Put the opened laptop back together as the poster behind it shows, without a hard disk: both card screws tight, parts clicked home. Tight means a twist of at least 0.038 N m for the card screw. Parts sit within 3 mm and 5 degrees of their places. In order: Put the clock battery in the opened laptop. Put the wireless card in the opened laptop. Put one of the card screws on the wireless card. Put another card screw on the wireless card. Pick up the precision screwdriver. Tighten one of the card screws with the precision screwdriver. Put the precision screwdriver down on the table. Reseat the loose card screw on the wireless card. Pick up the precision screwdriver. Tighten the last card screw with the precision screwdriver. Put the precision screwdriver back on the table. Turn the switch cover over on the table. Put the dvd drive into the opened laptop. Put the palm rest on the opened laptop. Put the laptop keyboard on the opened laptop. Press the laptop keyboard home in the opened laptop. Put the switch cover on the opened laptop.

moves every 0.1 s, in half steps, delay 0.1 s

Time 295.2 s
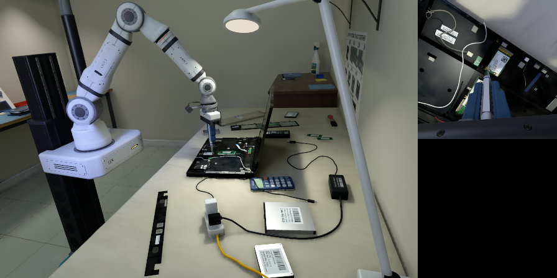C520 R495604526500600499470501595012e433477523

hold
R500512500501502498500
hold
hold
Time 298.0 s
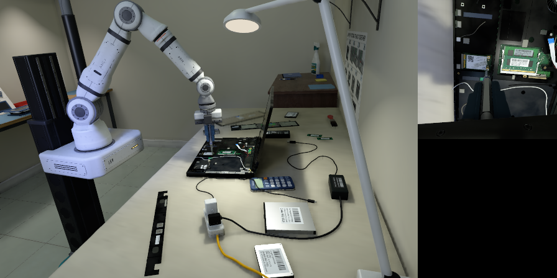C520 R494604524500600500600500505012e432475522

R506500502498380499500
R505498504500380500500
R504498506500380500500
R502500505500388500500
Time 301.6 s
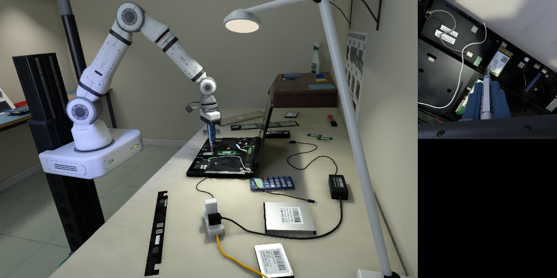C520 R495604526500600500467500594012e433477523

hold
hold
R502504501
R502498501500494500500
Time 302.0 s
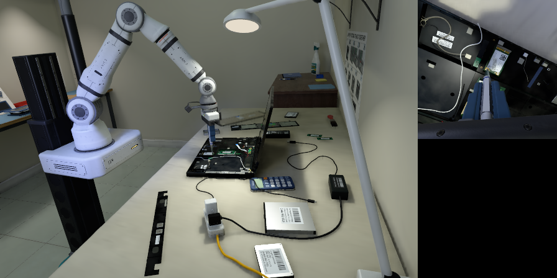C520 R495604526500600500472500596012e433477523

R499496502500452500500
R497496503500406500500
R496498505500384500500
R496500505500380500500
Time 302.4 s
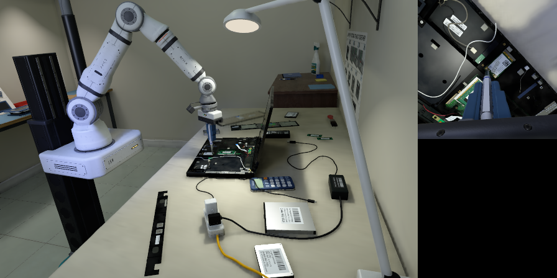C520 R495604527500600500432500573012e433476523

R494500504500380500500
R493500502500380500500
R493500502500380500500
R494500500500380500500
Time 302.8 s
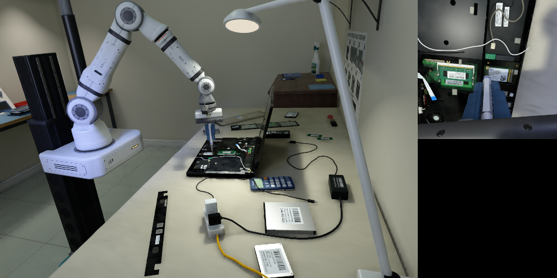C520 R494604527500600500400501493012e432476523

R494500498498378499500
R495500496498378499500
R495500496499380502500
R496500494499380502500
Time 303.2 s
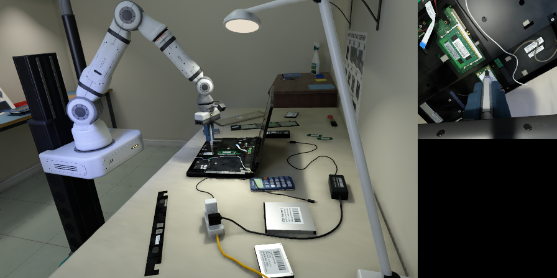C520 R493604527500600500452500412012e431475523

R498500493500380500500
R498500493498380499500
R500500494498378499500
R502498494500378500500
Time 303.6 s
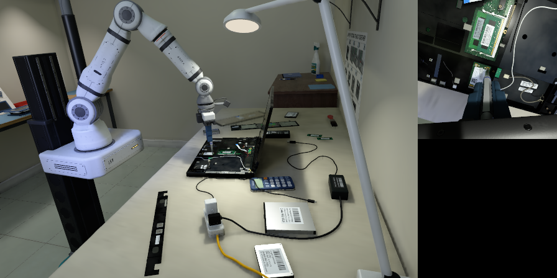C520 R492604525500600500528500404012e431475523

R504498495500380500500
R504500495498380499500
R505500498498380499500
R507500498500380500500
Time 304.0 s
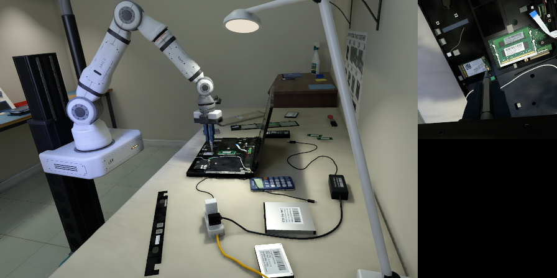C520 R493604524500600500592499462012e431475522

R506500500500378500500
R506500500500378500500
R504498501498380499500
R503500503498380499500
